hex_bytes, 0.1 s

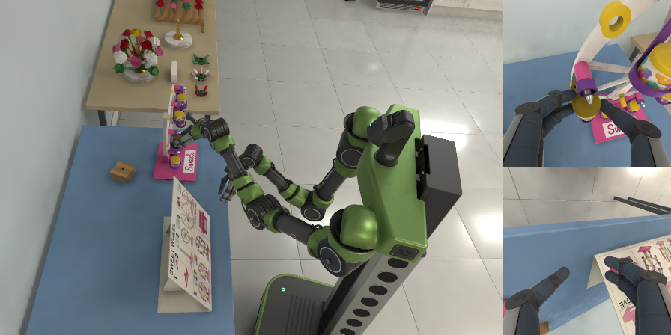R 58 1420 1155, -36 80 -47, 26 -40 -88, 50, tips 0 -34 145, 12 33 147, -12 33 147. L -139 1210 1258, -73 67 13, 25 7 97, 31, tips 0 24 145, 12 -24 146, -12 -24 146. Base. Camera 1495, 9 73 68, 99 -13 0

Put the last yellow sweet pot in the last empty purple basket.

80080080080080080099A8008008008008008008008008007F980382981A7FF800DE5800800800800800800800800800800800800
